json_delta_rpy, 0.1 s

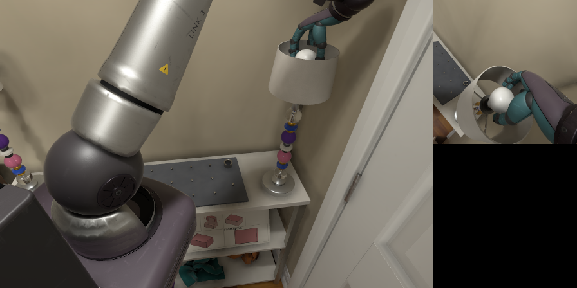R 601 -246 503, 0 0 -100, 71 71 0, 68, tips 15 6 125, 24 88 126, 6 88 125, -10 41 66, -22 39 59. Base. Camera -117 -219 765, 74 23 -64, 30 -95 0

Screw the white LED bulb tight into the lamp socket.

{"arm": {"grip": 0.64, "thumb": {"thumb_x": 0.0, "thumb_y": 4.6, "thumb_z": 0.0}, "index": {"index_x": 0.0, "index_y": -4.9, "index_z": 0.0}, "middle": {"middle_x": -0.2, "middle_y": -5.6, "middle_z": -0.5}}}
